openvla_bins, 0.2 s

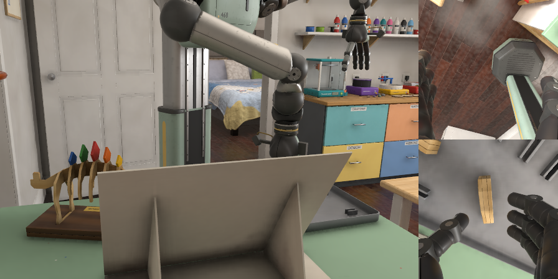R 191 127 973, -2 97 25, 57 -19 79, 47, tips 0 -33 145, 23 31 146, 0 31 147, -23 31 147. L 536 -273 1382, -2 97 25, -69 17 -71, 126, tips 0 76 145, 23 -74 147, 0 -74 147, -23 -74 147. Base. Camera 439, 1 -97 -25

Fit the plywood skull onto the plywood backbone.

128 143 132 128 128 128 75 128 131 128 128 125 128 128 124 128 128 125 128 128 128 128 128 128 128 255 128 128 128 128 128 128 128 128 128 128 128 128 128 128 128
